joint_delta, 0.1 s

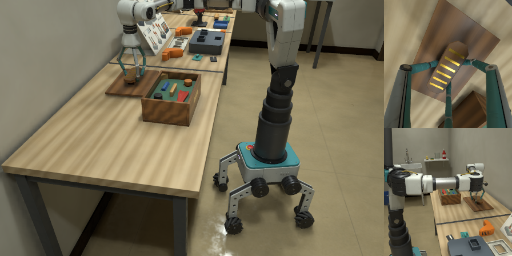R joints 95 24 -88 85 88 -91 -105, 687 -71 40, 0 0 -100, -97 25 0, 65, tips 0 -33 201, 35 22 200, -35 23 200. Torso joints 251. Base. Camera 580 1267 633, -10 -83 -55, -99 11 2

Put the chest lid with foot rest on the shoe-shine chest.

R501500501501500499501486t500506496i500495498m500493499 B500500500
